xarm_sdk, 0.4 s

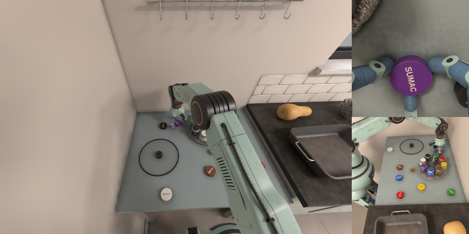R 623 184 15, 0 0 -100, 0 100 0, 48, tips 0 -31 147, 28 17 146, -28 17 146. Base. Camera 49 207 692, 68 -2 -74, -3 -100 0
arm.set_servo_cartesian([623.1, 183.6, 14.6, -180.0, 0.3, -179.8])
arm.set_gripper_position(287)
arm.move_thumb(0.0, -31.1, 146.6)
arm.move_index(28.1, 16.7, 146.2)
arm.move_middle(-27.7, 16.6, 146.4)
base.move(0.0, 0.0, 0.0)

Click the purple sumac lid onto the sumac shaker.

arm.set_servo_cartesian([622.9, 183.8, 17.9, -180.0, 0.3, -179.8])
arm.set_gripper_position(173)
arm.move_thumb(0.0, 0.1, 130.9)
arm.move_index(-8.1, -4.9, 123.4)
arm.move_middle(9.3, -5.3, 122.7)
